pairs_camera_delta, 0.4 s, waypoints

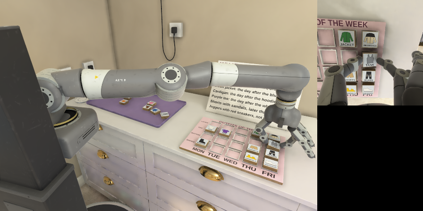R 468 145 757, 13 84 53, 84 19 -51, 38, tips 0 -33 176, 30 116 164, 0 28 177, -30 116 164. Base. Camera 533, -4 -89 -45

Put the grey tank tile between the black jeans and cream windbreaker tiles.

position x=-3 y=+5 z=+3 rotation rx=-0.5 ry=-0.3 rz=+0.6 grip=-3 thumb thumb_x=+0 thumb_y=+1 thumb_z=-1 index index_x=+0 index_y=+0 index_z=+0 middle middle_x=+0 middle_y=-1 middle_z=+0 ring ring_x=+0 ring_y=+0 ring_z=-1 | base forward=+0 left=+0 turn_left=+0.0
